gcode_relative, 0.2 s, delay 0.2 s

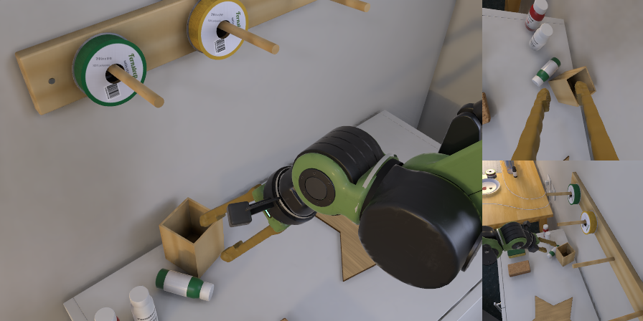R 404 587 150, 22 55 -80, 58 59 56, 42. Camera -30 502 732, 71 9 -70, 11 -99 -1

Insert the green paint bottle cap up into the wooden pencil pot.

G91 G1 X-2.3 Y-3.5 Z-5.9 A2.0 B5.0 C-6.1 S42.0
